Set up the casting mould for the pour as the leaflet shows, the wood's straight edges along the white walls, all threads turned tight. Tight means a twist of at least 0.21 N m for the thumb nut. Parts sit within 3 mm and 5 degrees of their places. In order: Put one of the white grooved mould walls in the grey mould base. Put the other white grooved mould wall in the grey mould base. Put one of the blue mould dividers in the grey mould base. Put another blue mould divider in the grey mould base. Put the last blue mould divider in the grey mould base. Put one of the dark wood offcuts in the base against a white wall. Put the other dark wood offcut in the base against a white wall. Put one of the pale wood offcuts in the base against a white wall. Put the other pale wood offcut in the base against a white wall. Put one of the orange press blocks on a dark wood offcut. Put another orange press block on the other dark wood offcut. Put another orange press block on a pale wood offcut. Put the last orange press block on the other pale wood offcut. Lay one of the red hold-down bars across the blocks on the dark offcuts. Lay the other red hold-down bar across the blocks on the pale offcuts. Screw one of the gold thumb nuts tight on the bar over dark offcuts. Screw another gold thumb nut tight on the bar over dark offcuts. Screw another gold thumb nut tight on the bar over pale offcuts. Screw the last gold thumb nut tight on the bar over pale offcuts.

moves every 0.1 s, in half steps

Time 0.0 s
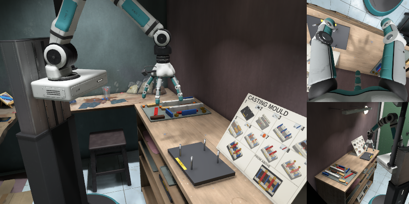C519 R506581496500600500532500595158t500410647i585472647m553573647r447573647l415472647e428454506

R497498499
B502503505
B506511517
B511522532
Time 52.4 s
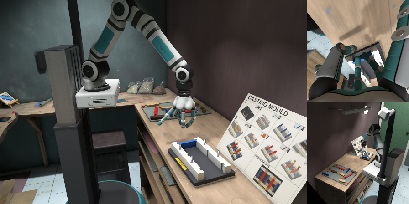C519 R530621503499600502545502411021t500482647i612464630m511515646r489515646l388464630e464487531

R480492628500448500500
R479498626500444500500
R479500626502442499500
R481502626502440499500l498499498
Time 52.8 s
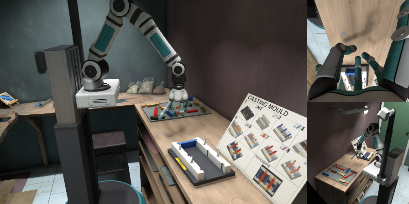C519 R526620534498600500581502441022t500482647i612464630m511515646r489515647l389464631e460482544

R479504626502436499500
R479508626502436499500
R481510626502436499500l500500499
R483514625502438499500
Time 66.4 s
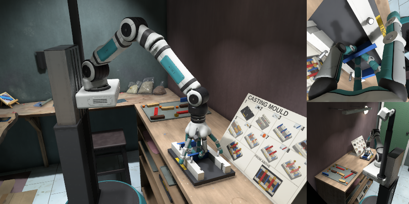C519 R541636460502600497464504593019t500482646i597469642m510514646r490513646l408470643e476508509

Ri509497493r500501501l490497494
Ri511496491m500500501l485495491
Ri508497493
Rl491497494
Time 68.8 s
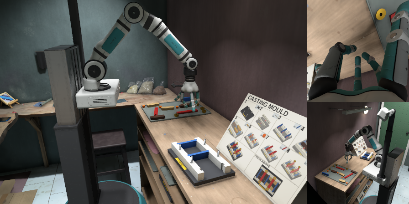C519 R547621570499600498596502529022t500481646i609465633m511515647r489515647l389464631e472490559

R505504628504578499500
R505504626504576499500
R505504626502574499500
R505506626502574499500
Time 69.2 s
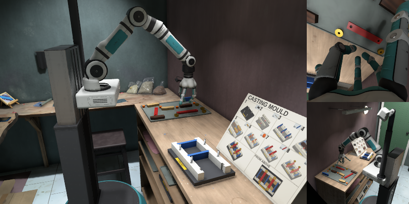C519 R548622595499600499598501479022t500481646i609465633m511515647r489515647l389464631e474494571

R505508626504572499500
R503508626504568499500
R503508626502566499500
R505512626502562499500
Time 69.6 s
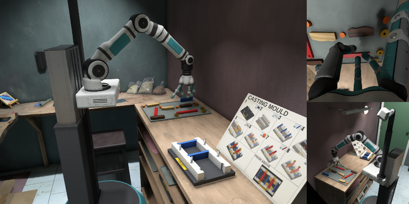C519 R550625627499600500570500429022t500481646i609465633m511515647r489515647l389464631e477502584

R505514626501558497500
R504516624501554497500
R504520618502548499500
R503528597502536499500
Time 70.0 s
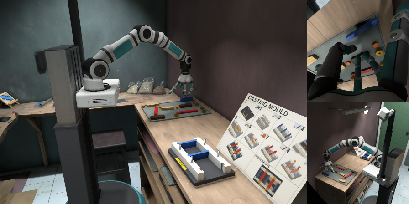C519 R552629654500600499538499407022t500481646i609465633m511515647r489515647l389464631e480516598

R501534568502518499500
R500528536502506499500
R500512513
hold
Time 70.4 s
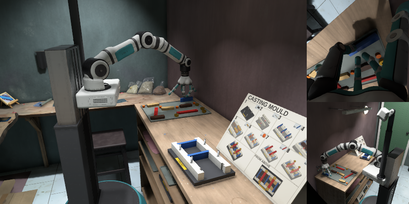C519 R552634662500600500533500406022t500481646i609465633m511515647r489515647l389464631e481526604

hold
hold
hold
hold
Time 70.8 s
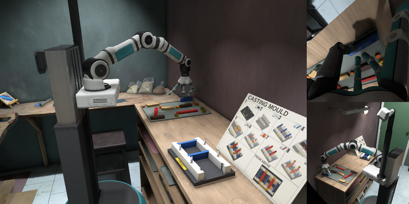C519 R552634662500600500533500406022t500481646i609465633m511515647r489515647l389464631e481526604

R499496496
hold
R499496496
hold
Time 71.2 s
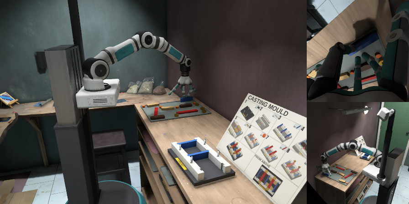C519 R552634661500600500533500406022t500481646i609465633m511515647r489515647l389464631e481526604

hold
R499504496
R499510496
R499516498500498500500
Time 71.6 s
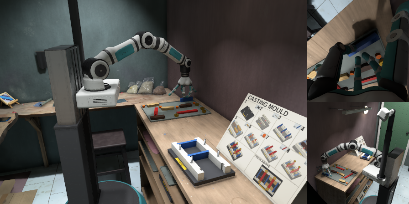C519 R553636661500600500533500406022t500481646i609465633m511515647r489515647l389464631e481526604

R497518499
R497520497
R497516499
R499510498
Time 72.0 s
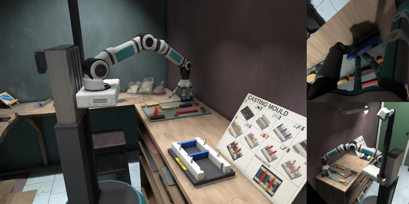C519 R552640661500600500534500406022t500481646i609465633m511515647r489515647l389464631e482529604

hold
hold
Rt500501500m499499500r501499500
Rt500505500m497496500r503496500
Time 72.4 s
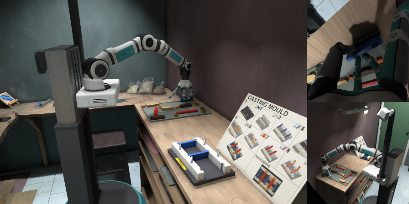C519 R553641661500600500534500406021t500481646i609465633m511515647r489515647l389464631e482530605

hold
Rt500505500m497496500r503496500
Rt500505500m497496500r503495500
Rt500500499m496495500r502497500
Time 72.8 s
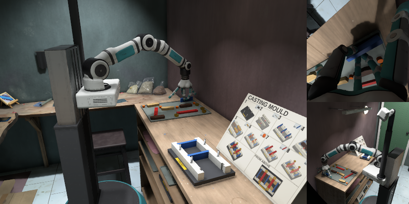C519 R553641661500600500534500406013t500486647i609465633m509512647r492512647l389464631e482530605

Rt500503498i503499497m498497498r502497498
Rt500509495i501500499m496494495r504494495l501500501
Rt500514492i498501502m494492493r506491493l504501504
Ri495501504l507502506
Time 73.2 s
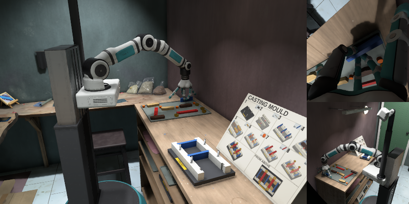C519 R553641661500600500534500406009t500487646i607466635m507510646r493510646l391465633e482530605

Rt500513493i495502504m494491494r506491494l507502506
Ri495502504l506502505
Ri495502503r506490494l505502504
Ri496501503m495490494
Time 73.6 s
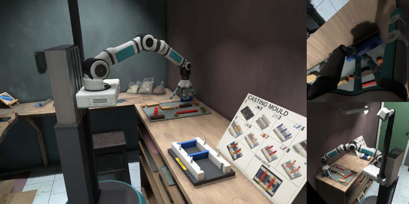C519 R553641661500600500534500406009t500487646i602467639m507510646r493510646l398467638e482530605

hold
R499492496i496501502r505490494
R497466486i499500500
R499440467
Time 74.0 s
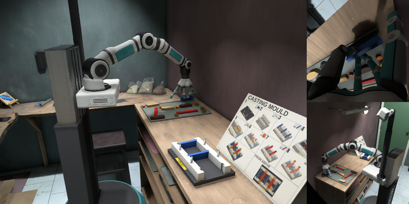C519 R553636659500600500534500406009t500487646i597468641m507510646r493510646l400468640e482527604

R500430430502496499500i497501502l501500500
R501438396500488500500
R501448377500474500500
R500460370498462501500m495490494l504501502
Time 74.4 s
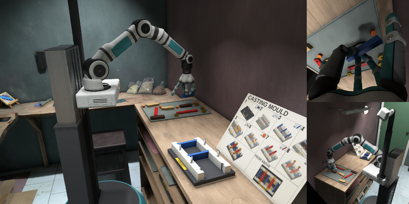C519 R553624637501600501547501412009t500487646i594469643m507510646r493510646l401468640e479509592

R500468368498456501500t500513492l506502503
R501472366498452501500
R501476366498448501500i500500499m496490494l505502503
R501478366498446501500r504490494l505502502
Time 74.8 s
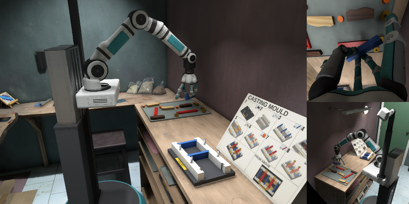C519 R553619611500600501573500431009t500487646i594470644m507510646r493510646l407470643e476498577

R501482366497442499500i499500500
R500484364497440499500i496501502
R501486366498438501500
R501486366498434501500
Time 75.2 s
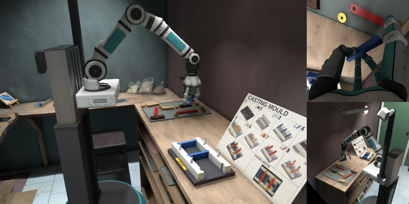C519 R553616582501600500595500470009t500487646i591470644m507510646r493510646l411471645e473491564

R501488366498434501500
R500490364498434501500
R502492363498432501500
R500494364498430501500
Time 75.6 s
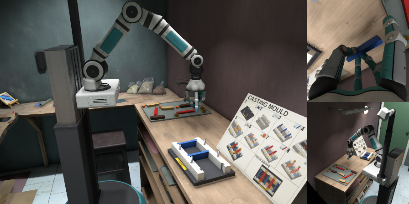C519 R553614548500600501596500527009t500487646i590471645m507510646r493510646l411471645e472489552

R501496366497430499500
R501496366499432498500
R501496366498434501500
R503498365498434501500
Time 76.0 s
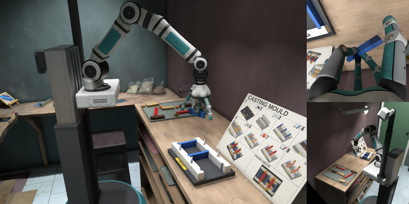C519 R553613519500600501570499571009t500487646i590471645m507510646r493510646l411471645e472491540

R501500366497434499500
R500500364497434499500
R501502366497438499500m497490494r503489494
R502504368497440499500
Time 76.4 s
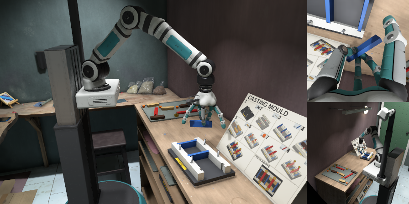C519 R553614489501600501529499596009t500487646i590471645m507510646r493510646l411471645e474496527

R502506368498442501500
R501510366498446501500
R500514368497450499500
R500516370499452498500
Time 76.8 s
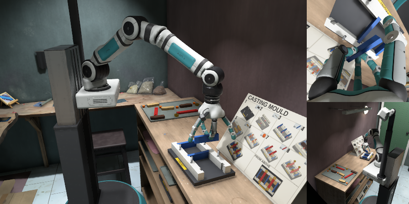C519 R553617460500600501489499599009t500487646i590471645m507510646r493510646l411471645e477507513

R500522375499456498500
R499530384497464499500m498490495r502489495
R499538415497480499500
R500540451
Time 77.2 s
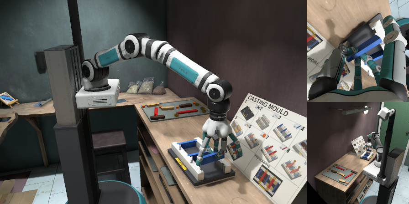C519 R553625437500600501467499595009t500487646i590471645m507510646r493510646l411471645e480525499

R500526481497498499500
R499506496
hold
hold
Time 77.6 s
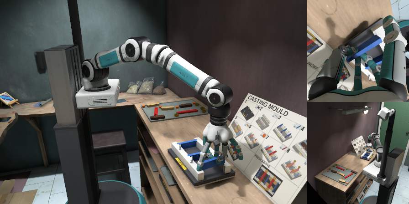C519 R553627436501600500467500594009t500487646i590471645m507510646r493510646l411471645e480529498

hold
hold
hold
R498496505
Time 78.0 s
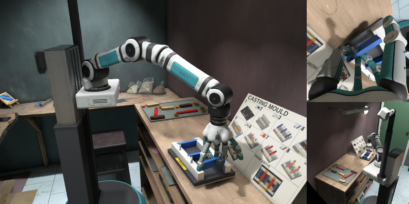C519 R553627436501600500467500594009t500487646i590471645m507510646r493510646l411471645e480528498

Rm499489495r501489494
R499498504
R499498503
hold
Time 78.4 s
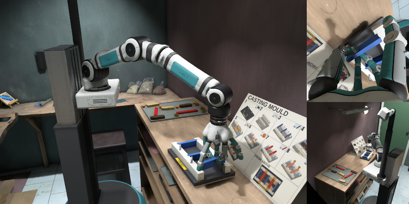C519 R554627436501600500467500594009t500487646i590471645m507509646r493509646l411471645e480528498

R496496501501502504500
R498498501507506508500
R500502500512506510500
R499506498516502509500
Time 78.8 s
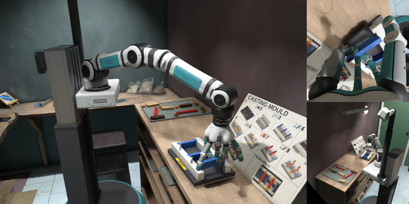C519 R553627436496600505470494595009t500487646i590471645m507509646r493509646l411471645e482535496

R496506499515500507500
R494506502510500503500
R497504503t500515491m500490495r500489495
hold
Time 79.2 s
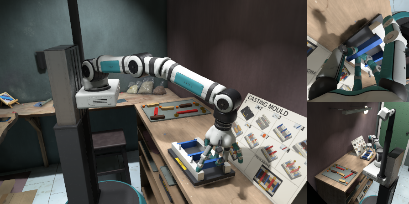C519 R553628436493599513470486594009t500487646i590471645m507509646r493509646l411471645e483545494

R497504503
hold
hold
hold
